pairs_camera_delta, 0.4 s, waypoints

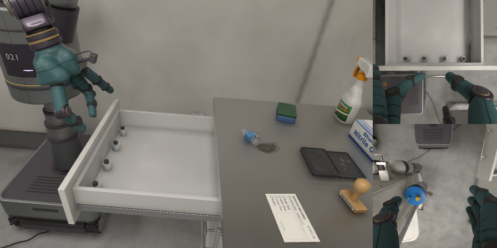R -693 -90 493, -6 83 55, 100 8 -1, 202, tips 0 -119 232, 37 116 235, 0 116 235, -37 116 235. L -325 -23 816, 24 83 51, -6 54 -84, 63, tips 0 47 232, 37 -162 209, 0 -44 235, -37 -162 209. Camera 614, 6 -84 -55

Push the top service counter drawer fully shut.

R: position x=-1 y=+0 z=+0 rotation rx=-0.1 ry=+0.0 rz=-0.1 | L: position x=-71 y=+47 z=+36 rotation rx=+0.3 ry=-2.9 rz=+1.7 grip=+1 thumb thumb_x=+0 thumb_y=+0 thumb_z=+0 index index_x=+0 index_y=-3 index_z=-3 middle middle_x=+0 middle_y=+0 middle_z=+0 ring ring_x=+0 ring_y=-3 ring_z=-3
